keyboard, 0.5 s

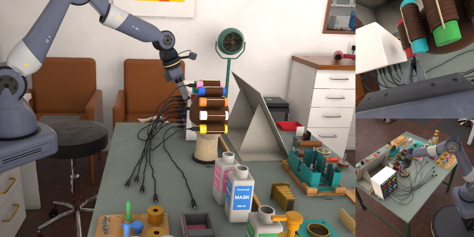R 38 326 1237, 38 92 4, 9 1 -100, 12. Base. Camera 545, 1 32 95, 100 -4 0

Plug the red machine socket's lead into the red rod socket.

> d17 r2 w2 x12
